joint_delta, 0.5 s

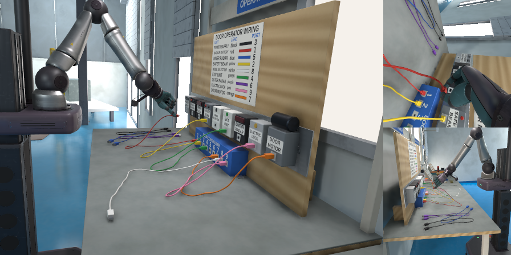R joints -38 35 -41 120 -56 -48 -13, 569 103 172, 71 -15 -69, 20 98 -1, 4, tips 16 33 124, 16 58 125, 7 45 63, -10 43 56, -22 42 51. Torso joints 720. Base. Camera 228 -1167 392, 32 93 -21, 95 -31 6

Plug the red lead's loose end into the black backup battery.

R473560560290385567668496t502516495i502484494r500500500l500500500 B500500500
